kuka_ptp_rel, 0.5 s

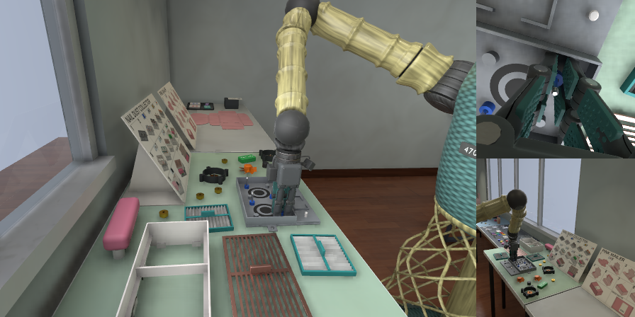R joints 121 31 41 123 -83 -50 78, 593 -110 31, 1 0 -100, 0 100 0, 9. Torso joints 570. Base. Camera 797 507 426, -12 -92 -36, -99 11 4

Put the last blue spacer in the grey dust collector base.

PTP_REL {A1 -0.39, A2 -0.25, A3 -0.20, A4 -0.11, A5 -0.49, A6 0.33, A7 0.37}
GRIP(7.2)
